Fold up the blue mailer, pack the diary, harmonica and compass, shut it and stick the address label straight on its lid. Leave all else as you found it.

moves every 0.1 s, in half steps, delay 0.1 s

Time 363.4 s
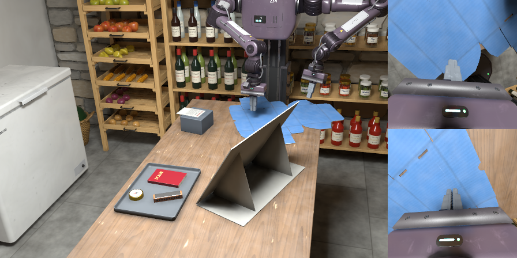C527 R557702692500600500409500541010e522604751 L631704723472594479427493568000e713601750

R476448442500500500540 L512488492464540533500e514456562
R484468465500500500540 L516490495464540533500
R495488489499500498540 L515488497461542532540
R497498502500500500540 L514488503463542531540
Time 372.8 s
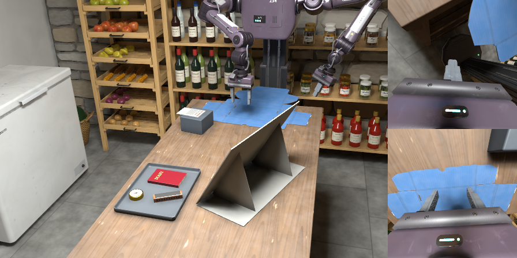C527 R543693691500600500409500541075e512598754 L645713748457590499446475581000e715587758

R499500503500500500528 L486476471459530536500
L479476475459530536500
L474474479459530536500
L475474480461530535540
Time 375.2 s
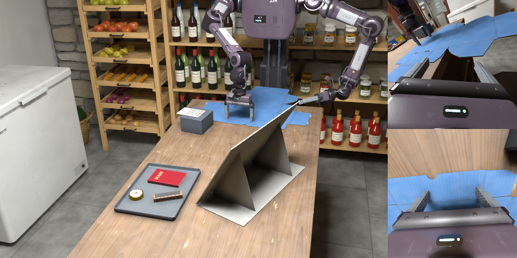C527 R541716693500600500409500541110e515611754 L622716738402518497506544589109e705625743

L451456513499506496500
L469418496498508494500
L472404483498512494500
L467404471498514494500
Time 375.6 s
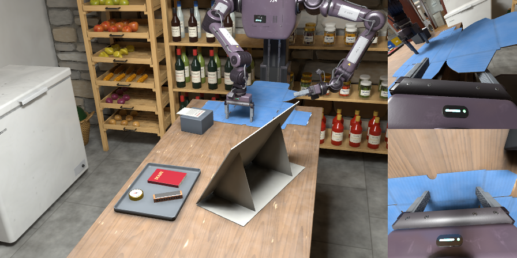C527 R541716693500600500409500541110e516611753 L613705740402522501511544589109e707618743

L462410460497514495500
L458416454495514496500
L455422446495514496500
L452428441495512496460
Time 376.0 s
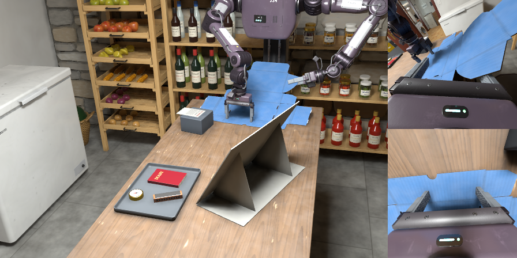C527 R541716693500600500409500541110e516611753 L605686731404526511522546586110e712605748

L446438432495512496460
L443448427495512496460
L441458421494510499500
L444466425494508499500
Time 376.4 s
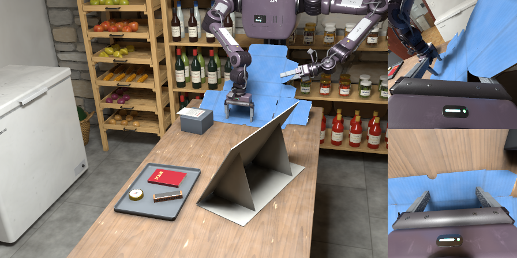C527 R541715693500600500409500542110e516611753 L593674716406529520532548581102e710606744

L465480454497506499460
L486492485497502499460
L492500503497498499460
L489502505498498501460
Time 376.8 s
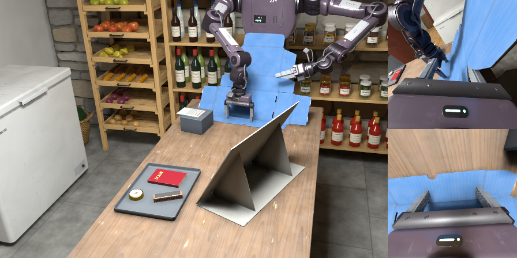C527 R541715692500600500409500542110e515611753 L587670708407530523536550579070e705609736

L484504505500500500460
L484504505500500500465
hold
L495500503
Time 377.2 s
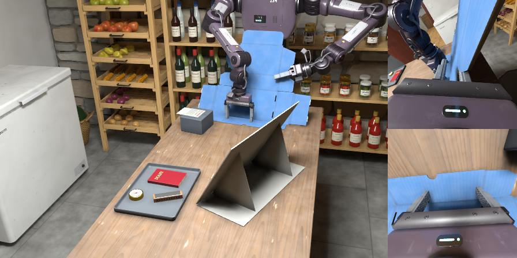C527 R541715692500600500409500542110e515611753 L585671708407530523536550579020e704610735

hold
L498498501500500500479
L498498501
hold
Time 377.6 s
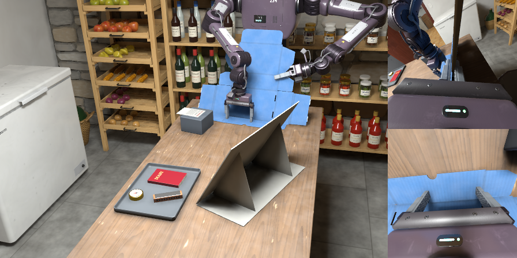C527 R541715692500600500409500542110e515611753 L585671708407530523536550579003e704610735

hold
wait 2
R503482505
R508456502 L499502506502498499500
R509438496 L503520534513498494500
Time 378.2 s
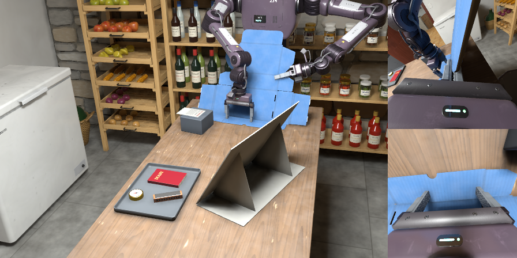C527 R541714693500600500409500542110e515611754 L584671708407530523536550579002e704610735

R509438496 L511540564528500489500
R505460490 L511554572533500485500
R503486479 L507564565533500485500e485516484
R503500472 L501572552535502484500
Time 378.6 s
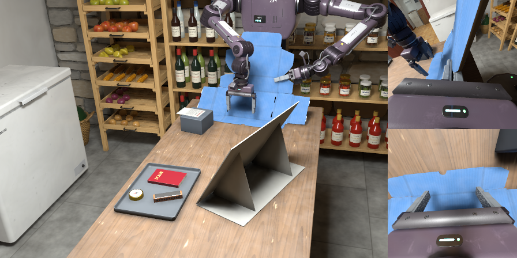C527 R543703690500600500409500542110e515604753 L586679718409532526538535586002e704611736

R501500468 L497576540535502484500
R499500469 L495582532533500485500
R501502476 L490576525530500487500
R501524490 L492546517519500492500
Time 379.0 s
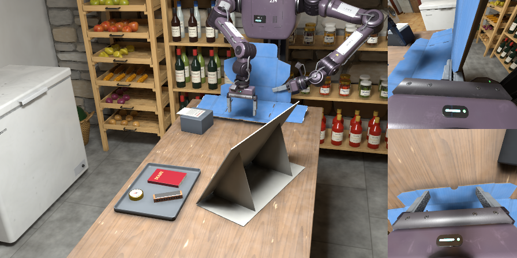C527 R544703683500600500409500542110e525606750 L586696727413535535540509591002e699618731

R501546502
R503550515
R506542524
R509514528
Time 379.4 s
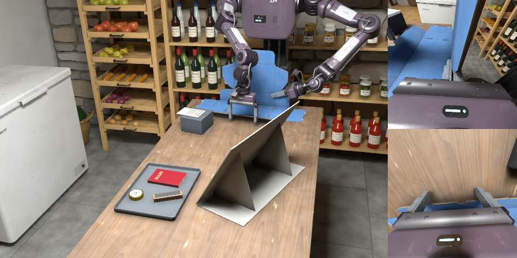C527 R545711682500600500409500542110e531613750 L585701729414534538540501591002e696621729

R510484529
R510466529
R513464530
R514466532
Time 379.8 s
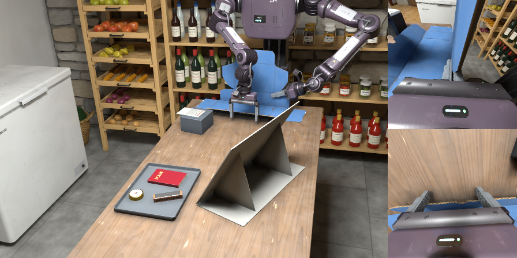C527 R546711687499600500409500541110e523610751 L585701729414535538541500591002e696621729

R516470535
R516476540e476480506
R518482543
R520488545
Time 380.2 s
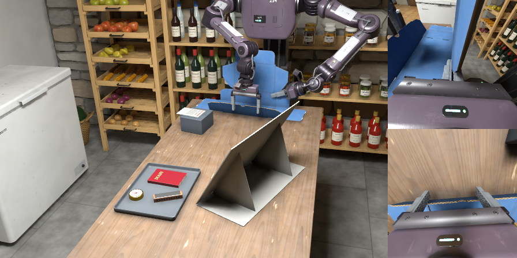C527 R549704694499600499409500542110e515605753 L585701729414534538541500591002e696621729

R520492545
R518498543
R518504543
R518514543
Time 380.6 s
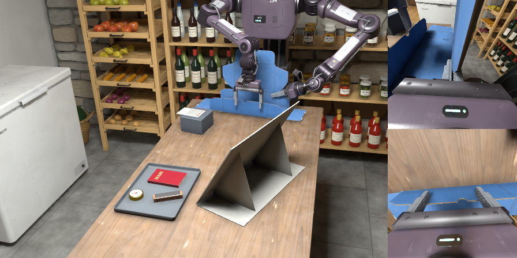C527 R553702702499600499409500542110e510603755 L585701729414534539541500591002e696621729

R515520541
R509516528
R500506507501498497460
R475498473499498491460
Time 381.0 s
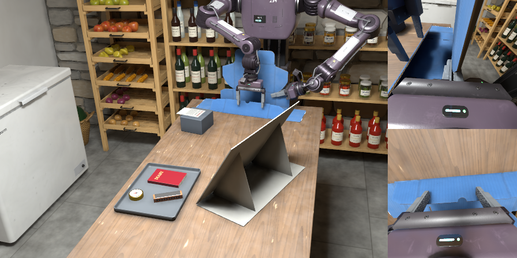C527 R557705709500600499409500542110e508605756 L585701729415535539541500591002e695621729

R451494446496500486460
R433494446491500479500
R428494459488500474500
R427498481486500471460
